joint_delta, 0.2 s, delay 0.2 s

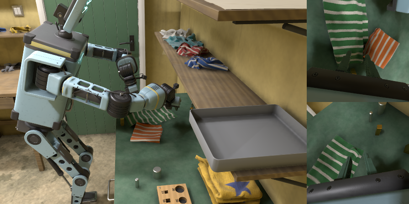R joints 93 22 -82 67 -91 48 -25, 653 -46 882, 29 55 -78, 89 -46 1, 33. L joints 95 12 -85 105 -121 88 97, 446 -46 923, 27 -14 -95, 8 -98 17, 36. Torso joints 449. Base. Camera 407 -1305 1600, 9 88 -47, 99 -10 0

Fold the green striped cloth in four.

R506513493528482496541503 L528594444614430494448500
